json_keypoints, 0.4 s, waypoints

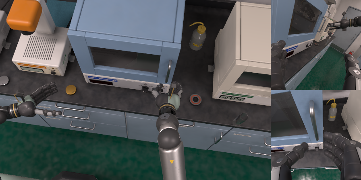R 567 -494 324, 83 3 -55, 1 -100 -5, 34, tips 0 -26 145, 23 25 146, 0 25 146, -23 25 146. L 462 -39 280, 45 -89 -7, -83 -45 32, 126, tips 0 76 145, 23 -74 147, 0 -74 147, -23 -74 147. Camera 93 -435 1378, 39 6 -92, 15 -99 0
{"right": {"points": [467.4, -497.8, 390.4, 567.0, -466.9, 325.2, 567.4, -520.6, 322.5], "thumb": [0.0, -26.4, 145.0], "index": [23.0, 25.1, 146.4], "middle": [0.0, 25.1, 146.4], "ring": [-23.0, 25.1, 146.4]}, "left": {"points": [408.2, 67.9, 288.8, 401.1, -71.6, 303.3, 523.1, -6.2, 256.6], "thumb": [0.0, 75.8, 144.9], "index": [23.0, -74.1, 146.5], "middle": [0.0, -74.1, 146.5], "ring": [-23.0, -74.1, 146.5]}}

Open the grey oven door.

{"right": {"points": [520.8, -495.5, 367.2, 620.8, -469.2, 302.5, 621.2, -513.1, 300.1], "thumb": [0.0, -20.1, 145.0], "index": [23.0, 19.1, 146.5], "middle": [0.0, 19.1, 146.5], "ring": [-23.0, 19.1, 146.5]}, "left": {"points": [408.9, 67.8, 288.4, 401.8, -71.8, 303.0, 523.8, -6.4, 256.3]}}
